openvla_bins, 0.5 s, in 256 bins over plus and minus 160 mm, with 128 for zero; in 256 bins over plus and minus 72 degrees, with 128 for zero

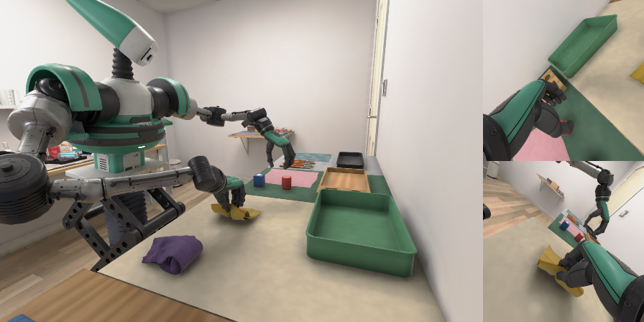R -40 138 749, 16 85 50, 34 -52 78, 0, tips 15 37 125, 23 51 126, 3 52 126, -13 47 122, -28 49 109. L 146 15 951, 6 98 19, -78 -7 62, 47, tips 15 -16 124, 21 -78 125, 4 -77 125, -13 -78 121, -28 -80 109. Base. Camera 352, -4 -97 -22

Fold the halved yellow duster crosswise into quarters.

120 150 113 129 128 127 0 127 119 133 129 135 131 128 134 130 128 133 128 127 132 129 128 128 128 128 128 128 124 128 128 128 128 128 128 128 128 128 128 128 128 128 128 128 128 128 128
